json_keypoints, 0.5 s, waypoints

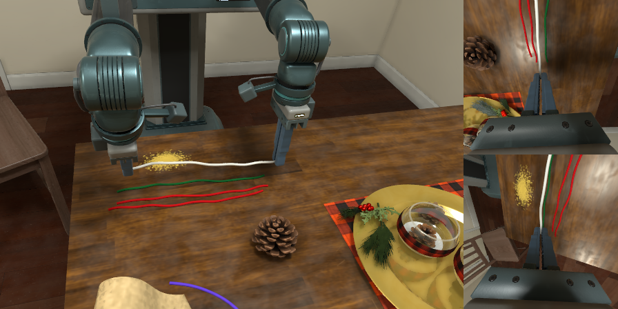R 775 -206 85, -37 -1 -93, 93 0 -37, 3. L 782 82 69, 3 0 -100, -100 0 -3, 3. Camera 1261 -184 542, -71 25 -66, 26 96 8
{"right": {"points": [819.8, -205.4, 196.8, 764.5, -206.4, 89.7, 786.3, -206.5, 81.0]}, "left": {"points": [778.9, 81.7, 188.8, 770.6, 81.8, 68.6, 794.0, 81.8, 69.2]}}

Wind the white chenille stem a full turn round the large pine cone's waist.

{"right": {"points": [832.9, -165.7, 198.0, 781.8, -187.2, 91.1, 798.9, -180.4, 83.4]}, "left": {"points": [741.7, 101.6, 190.8, 754.5, 99.6, 71.1, 773.6, 95.2, 74.9]}}
